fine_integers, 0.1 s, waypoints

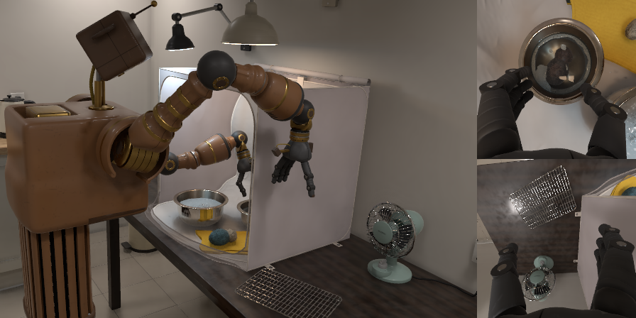R 508 -450 363, 0 0 -100, 0 100 0, 126, tips 0 -75 145, 23 74 147, 0 74 147, -23 74 147. L 725 26 152, 10 -42 -90, -98 13 -17, 79, tips 0 50 145, 23 -47 147, 0 -47 147, -23 -47 147. Camera -423 -1406 816, 57 77 -28, 81 -58 6
50840,-44952,36257,2,-31408,-3,12610,0,-7529,14510,2303,7361,14675,0,7361,14675,-2303,7361,14675,72516,2559,15236,18627,-21957,5879,7929,0,4952,14533,2303,-4747,14688,0,-4747,14688,-2303,-4748,14688

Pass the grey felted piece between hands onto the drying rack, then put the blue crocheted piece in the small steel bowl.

50830,-45002,36268,2,-31411,-6,12610,0,-7528,14510,2303,7360,14675,0,7360,14675,-2303,7360,14675,72528,1555,15360,17568,-22719,6148,7999,0,4999,14530,2303,-4848,14687,0,-4848,14687,-2303,-4848,14687
